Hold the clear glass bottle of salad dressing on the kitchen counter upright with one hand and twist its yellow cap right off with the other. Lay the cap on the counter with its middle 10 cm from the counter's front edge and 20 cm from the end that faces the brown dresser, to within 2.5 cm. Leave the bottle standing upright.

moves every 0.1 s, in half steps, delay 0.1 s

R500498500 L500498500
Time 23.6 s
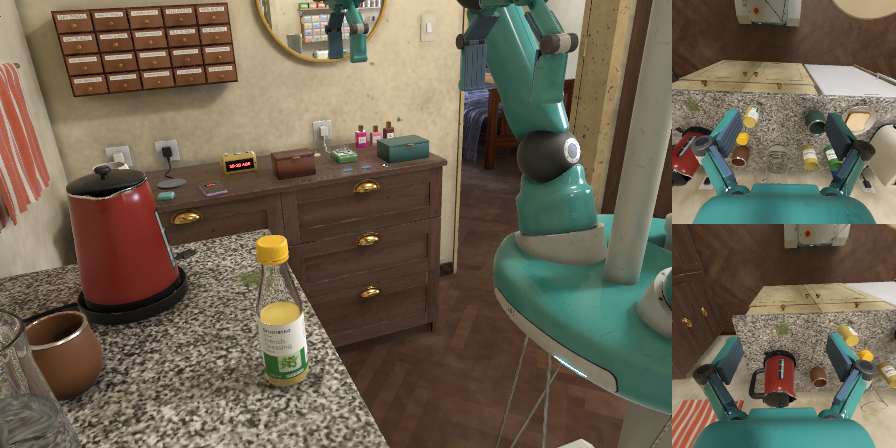C522 R505514457500600500531500405096e565486481 L538517364500600500531500405096e605484356

R500500496500506500500 L496506500506494499500
R495504489500516500500 L489520497514486496500
R493510481500524500500 L481534495520480495500
R490514476500530500500 L474540495525476494500
R490516476500532500500 L471542494526476493500
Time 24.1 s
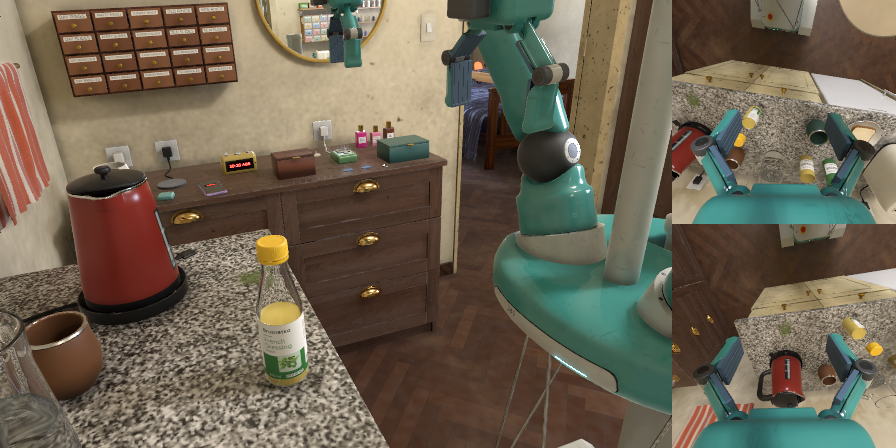C522 R504516454500600500518500402096e564487480 L535523364502599512542510410096e603485355

R490516476500532500500 L471542494526474493500
R492516475500532500500 L469542496527474495500
R492518475500532500500 L467542497527474495500
R490520476500532500500 L467542497526474493500
R490522476500532500500 L466542498526474493500
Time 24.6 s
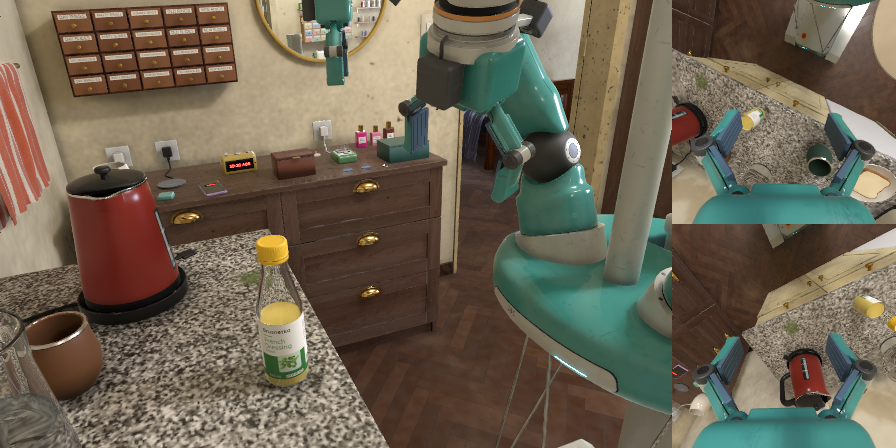C522 R501521447500600500487500401096e562488477 L526535362503593537563527427096e597490349

R490522476500532500500 L465542496527474495500
R493522476500532500500 L466542495527474495500
R493522476500532500500 L467542497526474493500
R491522477500532500500 L464542499526474493500
R491522477498532501500 L464542499526474493500
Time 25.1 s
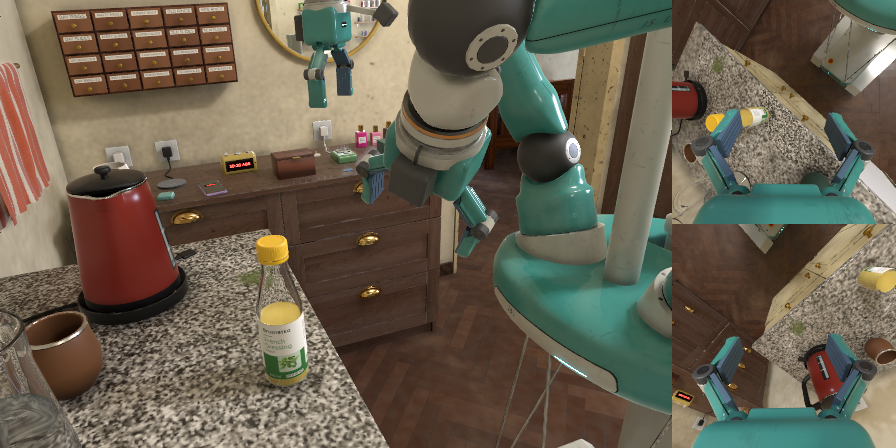C522 R498528440501600500457501410096e559489474 L517547361497580559580538454096e590496343

R490522476499532503500 L466540498527474495500
R491522477501532502500 L467538499527474495500
R491522477500532500500 L467540499526474493500
R491522477500532500500 L468540501526474493500
R491522477500532500500 L468538501525474494500
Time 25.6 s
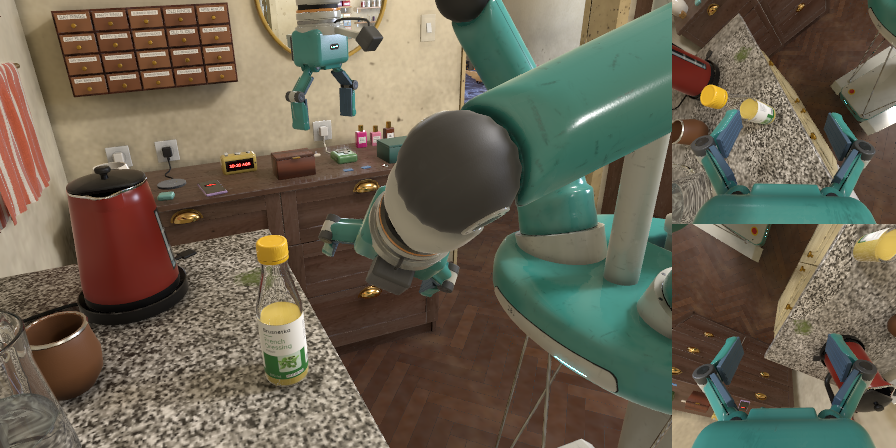C522 R495535434500600500432500427096e556490470 L507559361485564576591540485096e583504336

R493522476498532501500 L468538501525474494500
R493520476498532501500 L471538502527474495500
R491520477500532500500 L472536503527474495500
R491518477500532500500 L474536504526474493500
R492518479500532500500 L475536506526474493500
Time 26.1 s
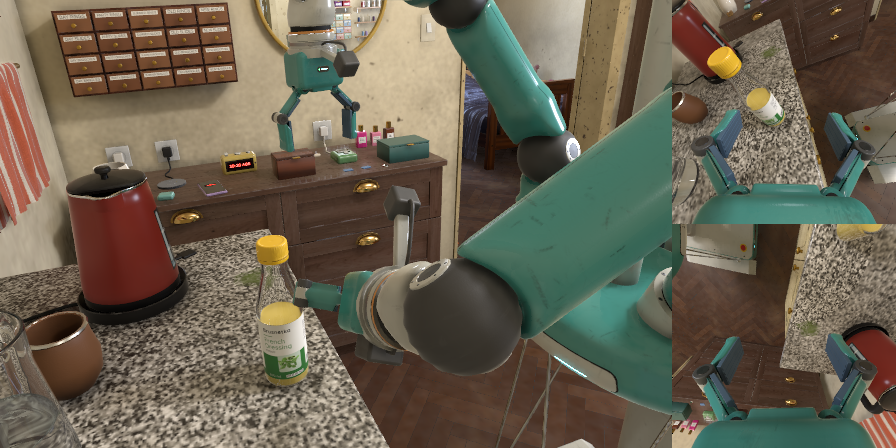C522 R492542427500600500413500451096e552493466 L498570362469545584593534517096e579512331

R492516479500532500500 L476534507526474493500
R492514479501532502500 L479534508526472493500
R492512479501532502500 L481534507526474493500
R493510481498528501500 L485528507523476495500
R493506485498522501500 L490522506518480496500
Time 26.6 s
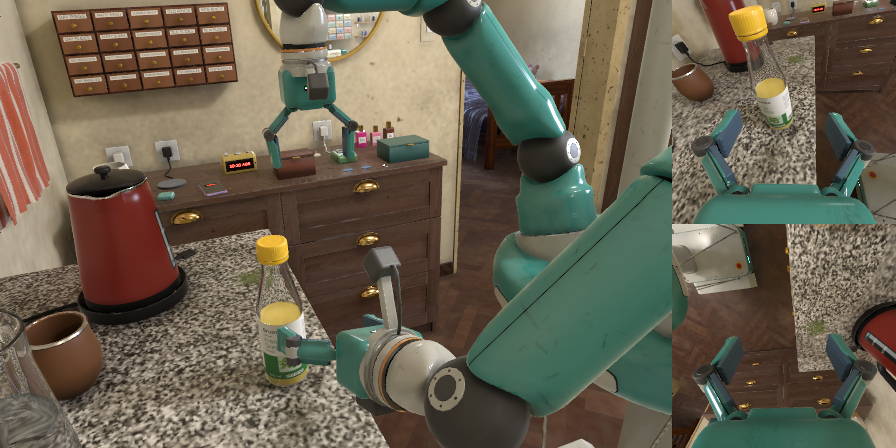C522 R489546421500600501402500480096e549495462 L492581364450526583587519546096e576519328

R498502492500514500500 L496512505512488497500
R501498497500506500500
L501498502
L501496502500500500500
hold
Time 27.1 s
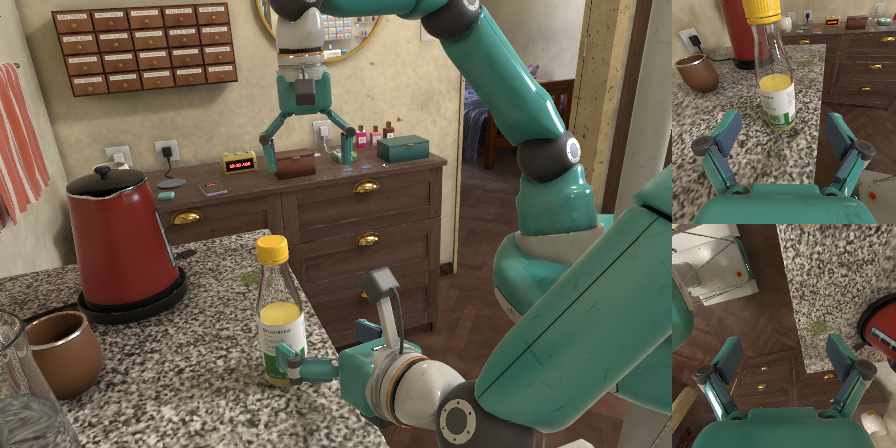C522 R488547420500600500401500488096e547497460 L491583364445521580583514554096e574521327

hold
L503496501
R503496501 L503494501
L503494501
R503496501
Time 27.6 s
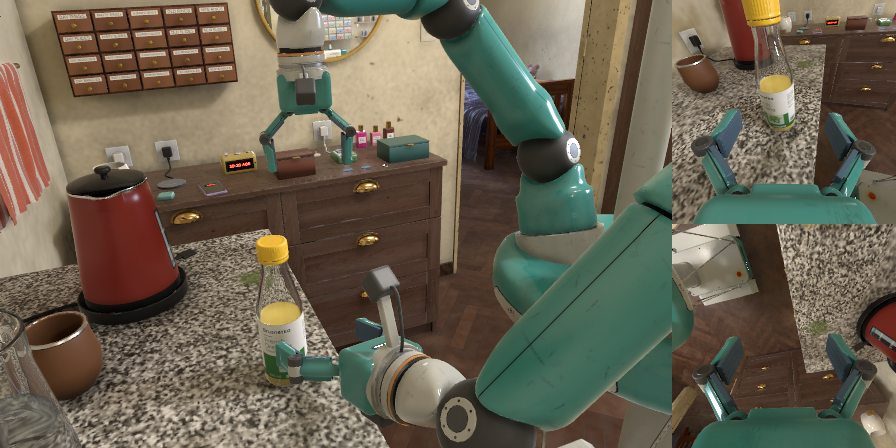C522 R489547420500600500401500488096e548497460 L491583364445521580583514554096e575521327

R503496501 L501496502
hold
R503496501500502500500 L499498506503498501500
R501498502500512500500 L484506519511490498500
R500498500500522500500 L469514538518482496500
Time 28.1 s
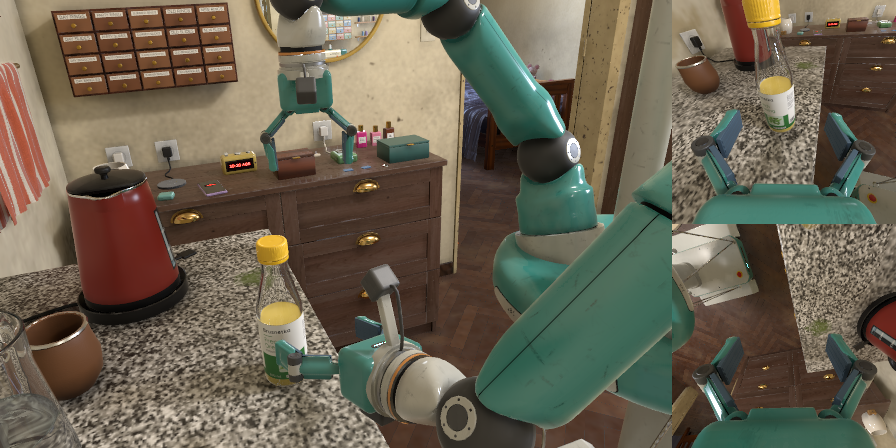C522 R489547420500600500400500490096e548496460 L490583365443520580582513555096e575521327

R500498500500530500500 L459518548523478495500
R500498500500534500500 L456518551520480495486
R503496501500538500500 L458514549512488497500
R503496501500536500500 L462510545504494500460
R503496501501528502500 L474506530500498500460
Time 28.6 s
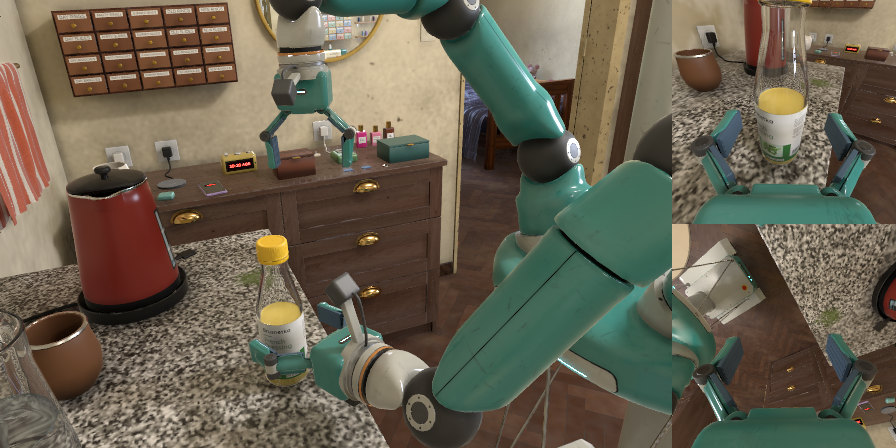C522 R489547420500600500402500521096e548497460 L479588378433510573574500568094e566527334

R500498500501520502500 L486500516500500500460
L495496508500500500460
R503498501 L499496503500500500460
L503498501498500501460
L503498501500500500490
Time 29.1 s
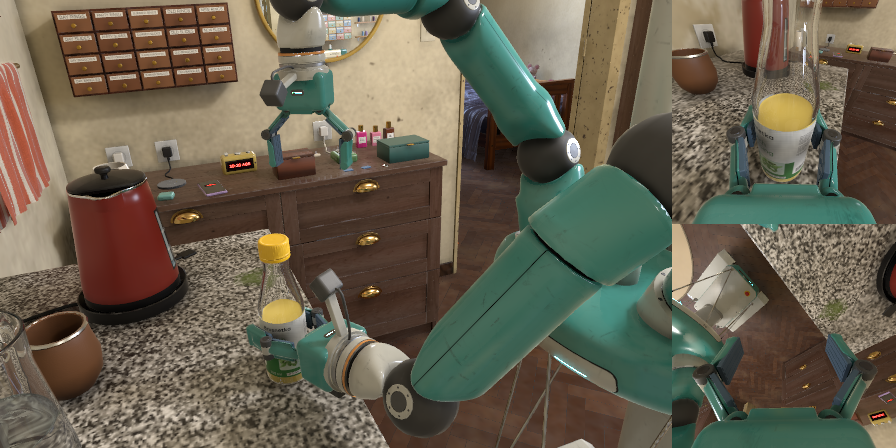C522 R489547420500600500405500532096e548496460 L476589382432510573573500568055e563529337

L502498499500500500490
L503498501500500500490
R494498490500506500500 L503492512
R481502469500512500500 L503482531
R471512450499520498500 L501478558
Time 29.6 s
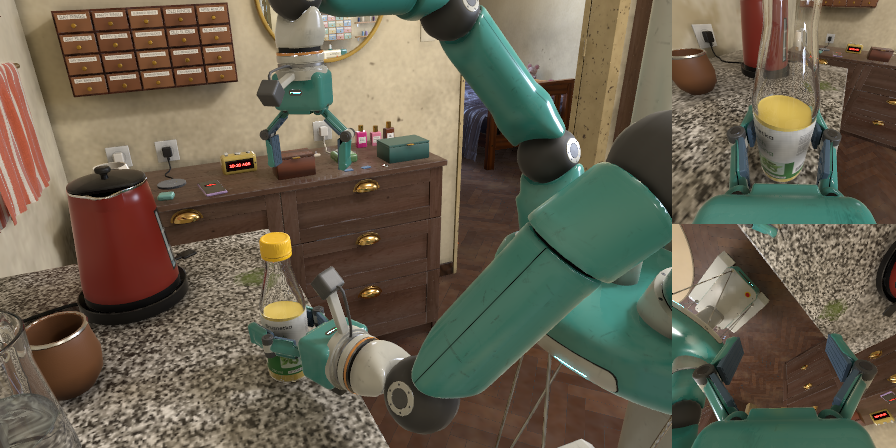C522 R487547418500600500406500535096e547497459 L476588383432511573573500568055e563528337

R464522438499528498500 L501484586
R466528441500530500500 L503492589
R474532455501530502460 L505502572
R485526472499526503500 L505506546
R493520485498516501500 L504508526
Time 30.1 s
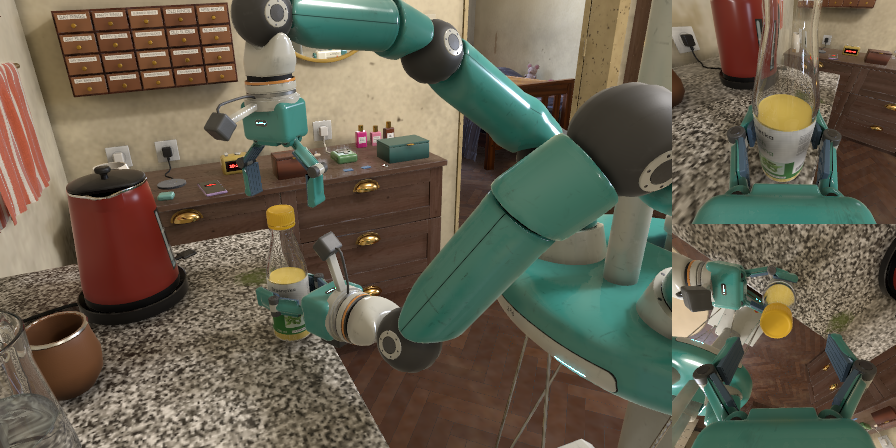C522 R479554404501600500418500558094e538511443 L476588403432511573573500568055e560525348

R498510497500508500500 L502504511
R500502500
hold
hold
R503496501498500501460 L503496501
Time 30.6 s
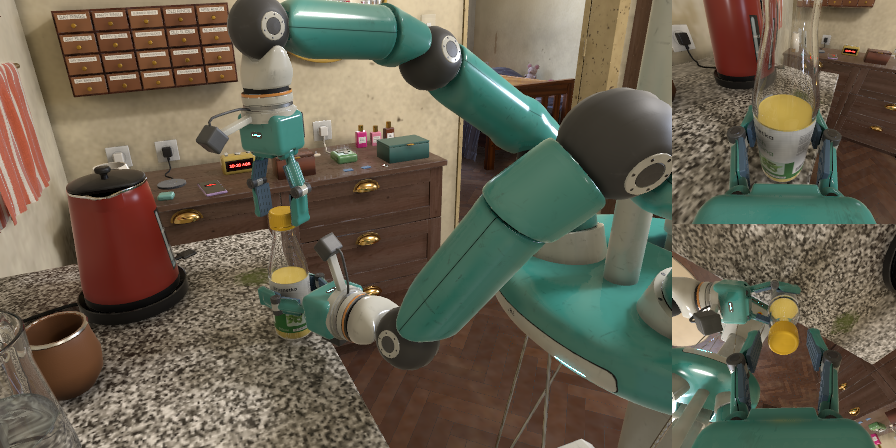C522 R478557403501600500422500562056e536514442 L476589405432510573573500568055e558526350

R503496501498500501460
R503496501500500500460
hold
R503498501500500500460
R501496502500500500463
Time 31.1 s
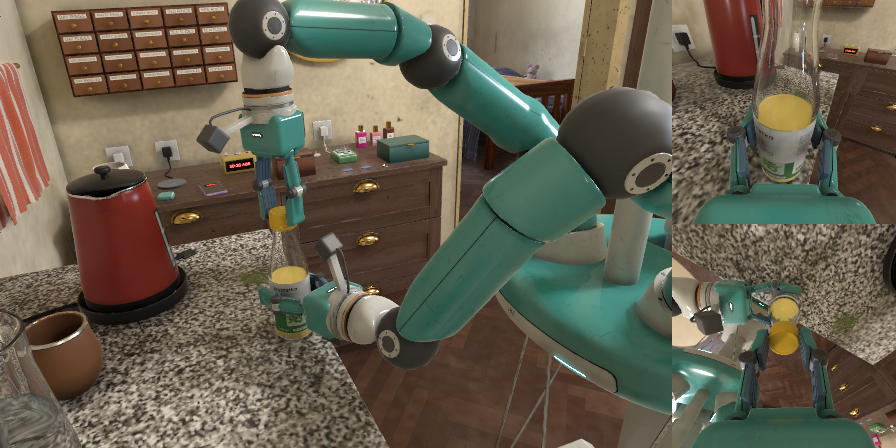C522 R478557403501600500422501562037e537513442 L476589405432510573573500568055e558526350

hold
hold
hold
R503496501500482500500
R503496501500456500500
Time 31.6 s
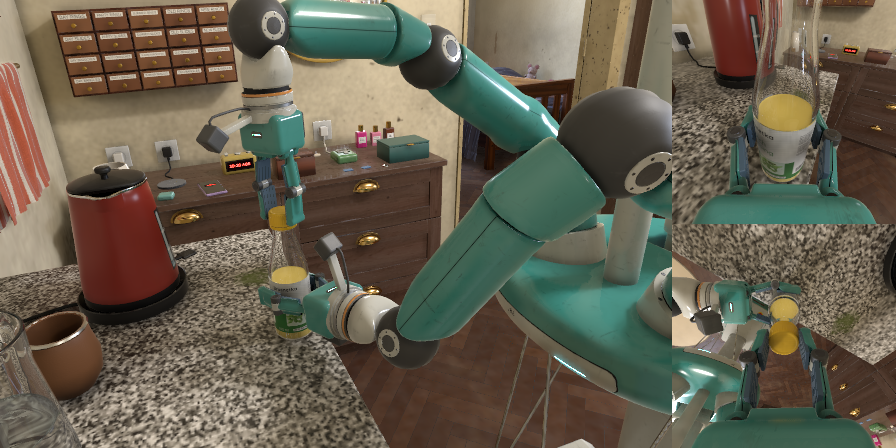C522 R478557403501600500421501561036e536513442 L476589405432511573573500568055e558526350

R503496501500428500500
R503496501500406500500
R503496501498396501500
R503496501498396501500
R500496500500398500500
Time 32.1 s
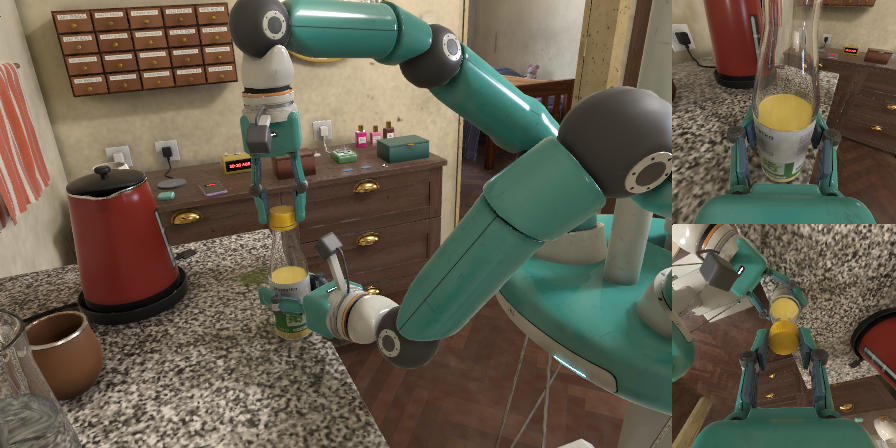C522 R478557403500600500400500491036e537513442 L476589405432511573573500568055e558526350

R500496500500398500500
R501496502497398499500
R503496501497396499500
R503496501499396498500
R502496499500398500500
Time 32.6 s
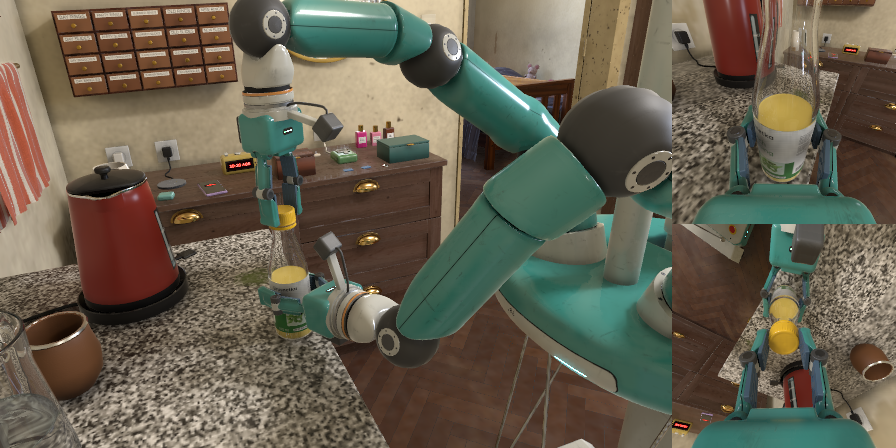C522 R478556403500600500451500413036e537513442 L476589405432511573573500568055e558525350

R503494501499398498500
R503494501499398498500
R503494501499398498500
R503494501500398500500
R503494501500398500500
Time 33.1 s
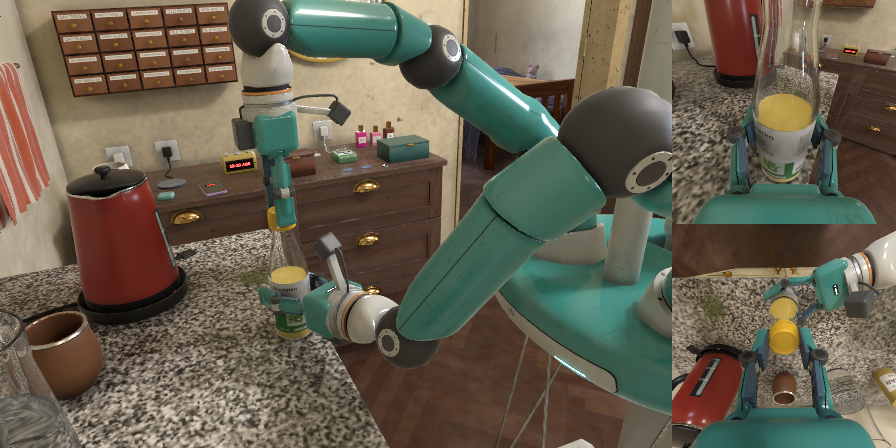C522 R478556403500600499543499410036e537513442 L476589405432511573573499568055e558526350

R503494501500398500500
R503494501500398500500
R503494501500398500500
R503494501500396500500
R501494502500396500500
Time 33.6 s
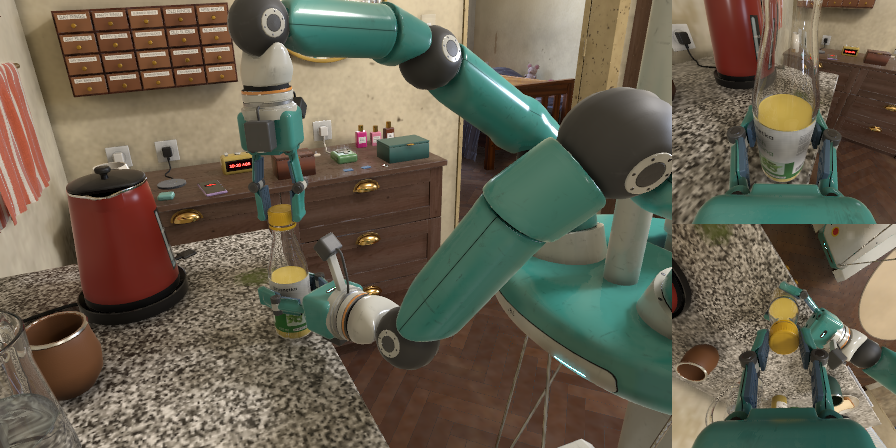C522 R478556403501600499599499483036e536513442 L476589405432510573573499568055e558526350

R503494501500398500500
R503494501498398501500
R503494501498398501500
R503494501500398500500
R503494501500398500500
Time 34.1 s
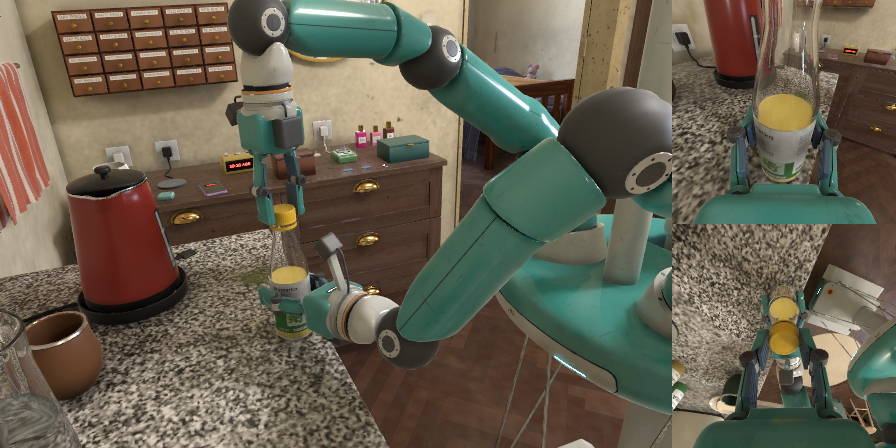C522 R478556403501600500570500571036e536514442 L476589405432510573573500568055e558526350

R503494501498398501500
R501494502498424501500
R501488502500466500500
R502480499
R502474499
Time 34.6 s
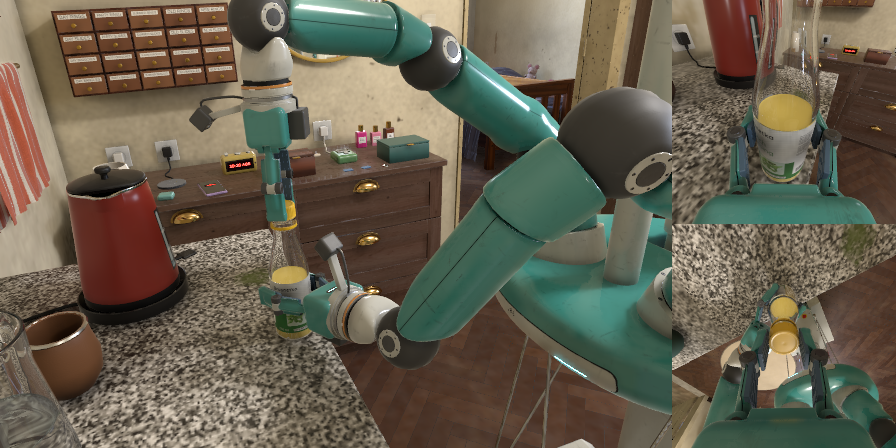C522 R478554403501600500515500599036e536514441 L476589405432510573573500568055e558526350

R503478501500500500500
hold
R503496501
hold
L502496499500500500540
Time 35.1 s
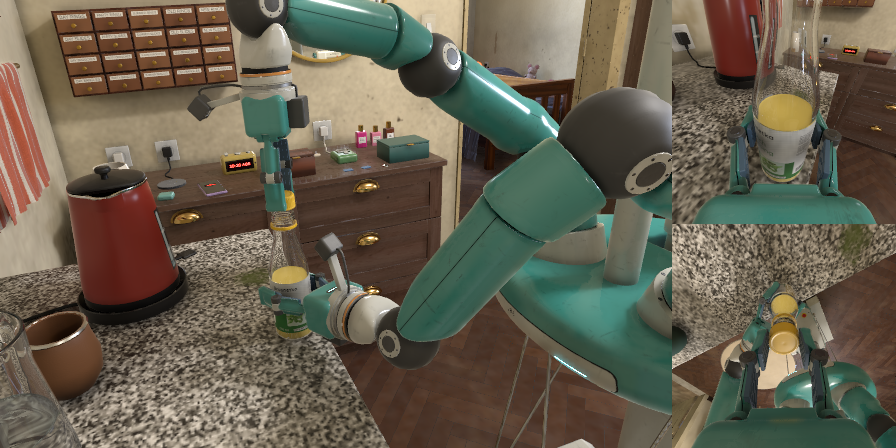C522 R478551403501600500515500599036e536516439 L476589405432510573573500568055e558526350

R501496521500504500500 L502498499500500500540
R501496551501508502500 L500498500498500501540
R497502579501514502500 L501498502498500501539
R488512594500518500500
R473526594500518500500 L506496499
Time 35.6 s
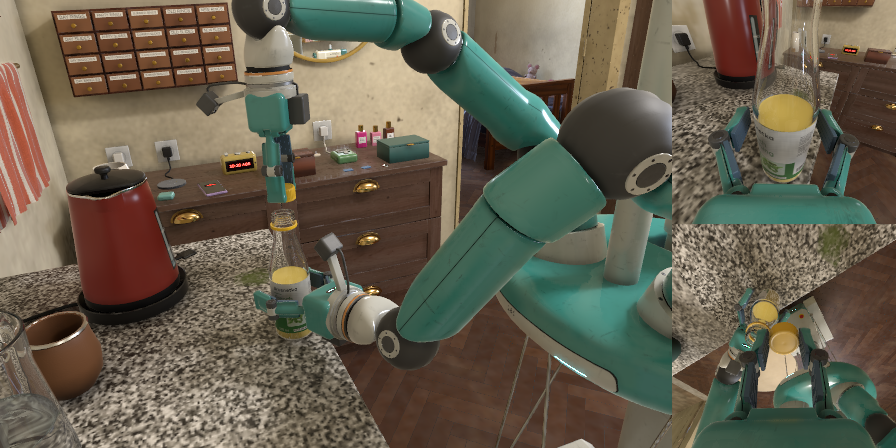C522 R478552415500600500522500597036e538508449 L476589405432510573573500568085e558526350

R463540589500520500500 L507496493
R455552579500520500500 L519494481
R450560568500518500500 L533488466
R448568557501518502500 L544480454
R448572549501520502500 L551474445
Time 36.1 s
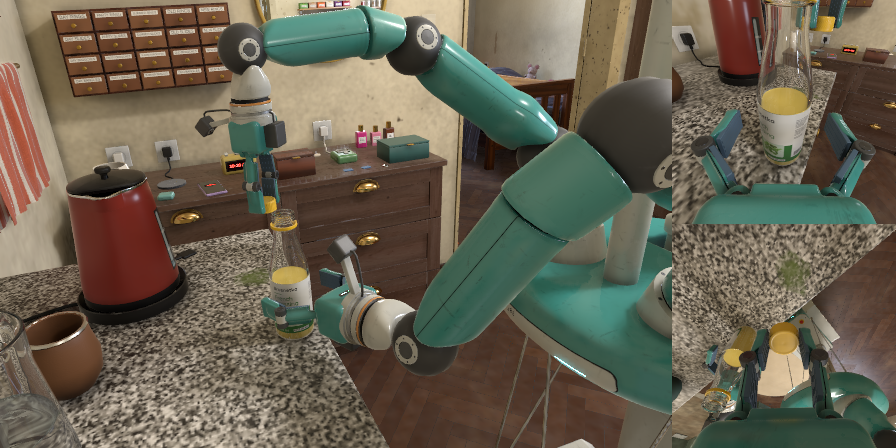C522 R466566437501600500539500592036e534510462 L481587399432511573573500568096e561524346

R450578540501520502500 L554470446
R449584531501520502500 L550468448
R454586524501522502500 L540470459
R460588515499522503500 L529474471
R471574511499518503500 L518482484
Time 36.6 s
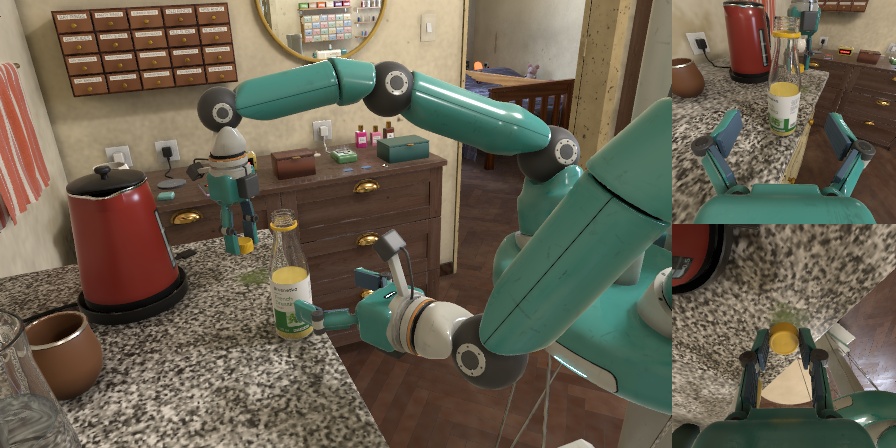C522 R452589446501600500557499582036e523527464 L494580386432510573573500568096e572515336

R484554505500510500500
R494532501
R497518499
R500506500
hold
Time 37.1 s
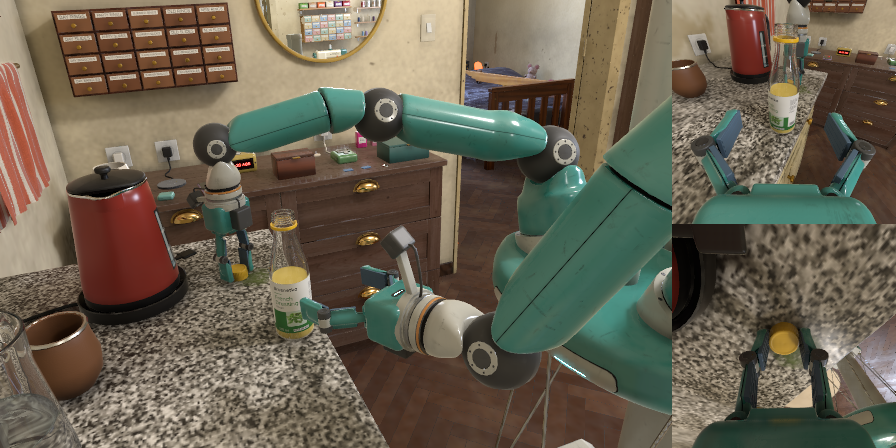C522 R449601447501600500562500578036e519538463 L495579385432510573573500568096e575513335

hold
R502498499500500500514
hold
hold
hold
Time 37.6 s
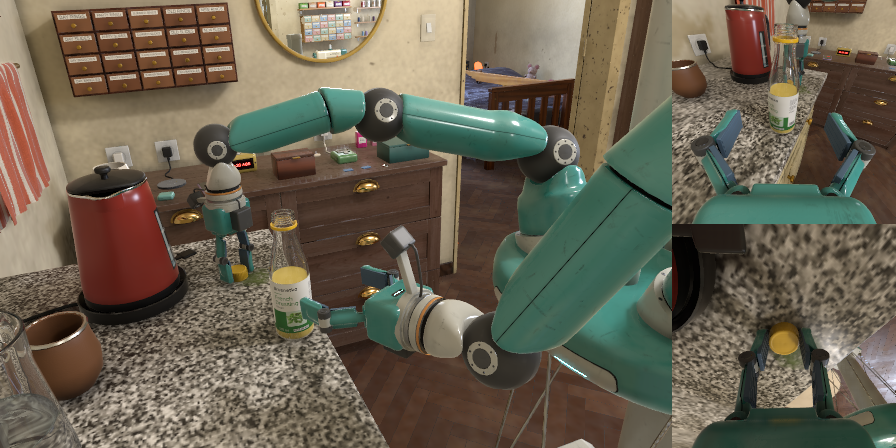C522 R449602447500600500562500578041e519538463 L495579385432510573573500568096e575513335

R501496502
hold
R501492502500500500512
R503478501
R507458500501500502540
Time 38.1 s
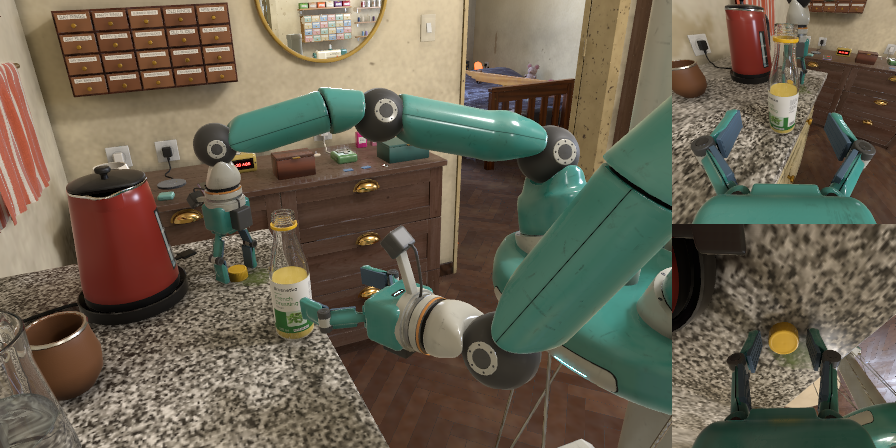C522 R449601447501600500562499578060e519538463 L495579385432510573573500568096e575513335

R511434503501500502534
R515420502
R513420502
R511434503
R507462500
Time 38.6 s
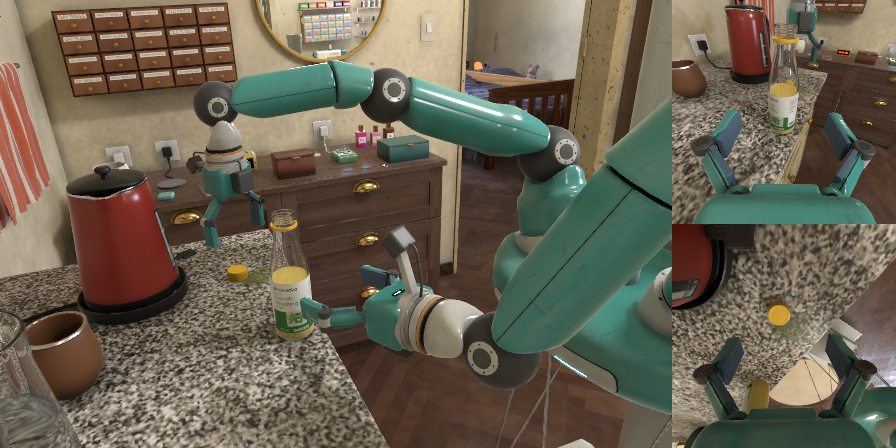C522 R452583447500600501562500578096e522530463 L495579385432510573573500568096e575513335

hold
R503498501
hold
R501496502
hold
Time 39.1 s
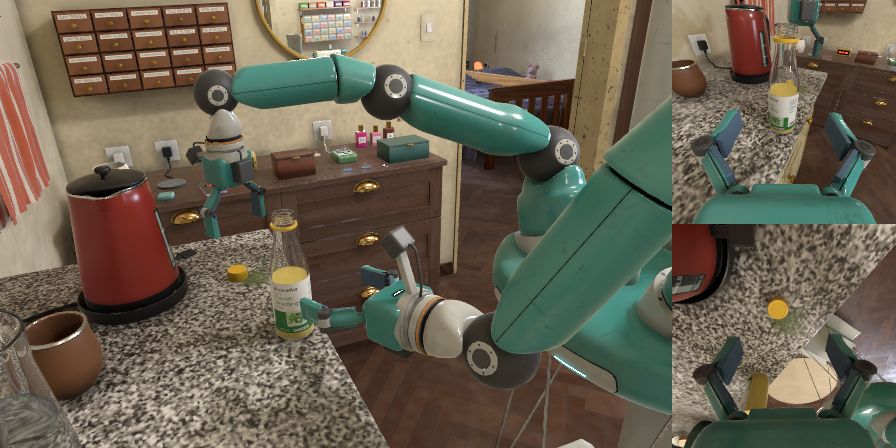C522 R452580448500600501562500579096e522528463 L495579385432510573573500568096e575513335

hold
hold
hold
hold
hold
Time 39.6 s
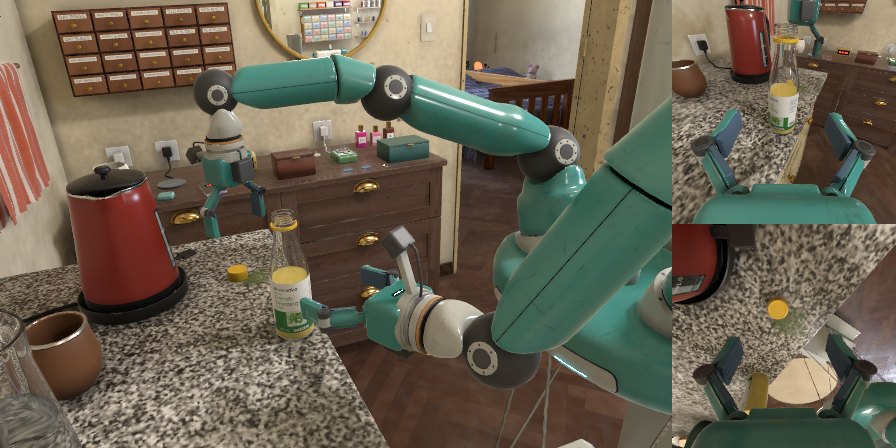C522 R452580448500600501562500578096e522528463 L495579385432510573573500568096e575513335

hold
hold
hold
hold
hold
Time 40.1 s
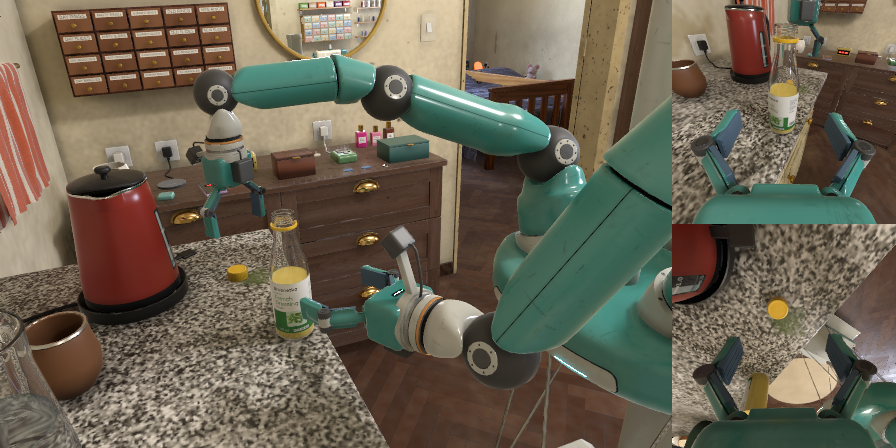C522 R452580448500600501562499578096e522528463 L495579385432510573573500568096e575513335

hold
hold
hold
hold
hold
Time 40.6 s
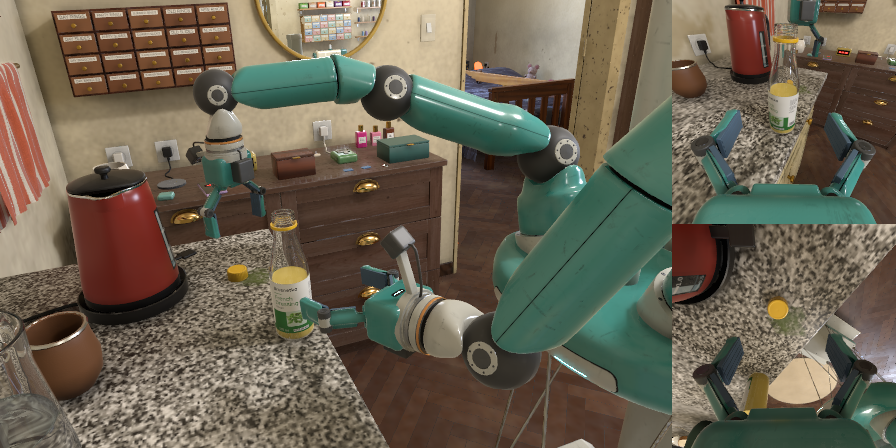C522 R452580448500600501562499578096e522528463 L495579385432510573573500568096e575513335

done
